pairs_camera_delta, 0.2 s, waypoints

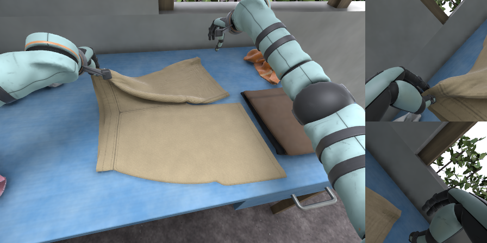R 116 -289 639, -13 42 90, -28 -88 37, 42, tips 12 12 104, 18 67 105, 3 67 105. L -254 -142 509, -12 34 93, 16 93 -32, 0, tips 16 -37 102, 18 -52 106, 1 -49 104. Base. Head -11 34. Camera 1232, 6 -63 -77

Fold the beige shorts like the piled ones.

R: position x=-9 y=+6 z=-40 rotation rx=-3.9 ry=-1.0 rz=-2.7 grip=+6 thumb thumb_x=+1 thumb_y=-4 thumb_z=+0 index index_x=+0 index_y=+4 index_z=+0 middle middle_x=+0 middle_y=+4 middle_z=+0 | L: position x=+0 y=+0 z=+0 rotation rx=-0.8 ry=-0.1 rz=+0.0 grip=-1 thumb thumb_x=+3 thumb_y=-33 thumb_z=-22 index index_x=-2 index_y=+31 index_z=-18 middle middle_x=+3 middle_y=+12 middle_z=-7 | base forward=+0 left=+0 turn_left=+0.0 | head pan=+0.1 tilt=+0.1
